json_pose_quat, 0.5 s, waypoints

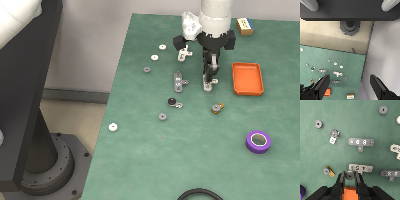R 701 -265 76, 0 -1 -100, 0 100 -1, 21. L 460 1 323, 0 0 -100, 0 100 0, 85. Camera 543 -953 730, 0 67 -74, 100 -3 -3
{"right": {"position": [0.701, -0.265, 0.076], "rotation": [0.001, -0.001, -1.000, 0.004], "gripper": 0.021}, "left": {"position": [0.460, 0.001, 0.323], "rotation": [0.001, -0.001, 1.000, 0.000], "gripper": 0.085}}

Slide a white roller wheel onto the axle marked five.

{"right": {"position": [0.706, -0.259, 0.072], "rotation": [-0.002, 0.004, -1.000, 0.000], "gripper": 0.012}}
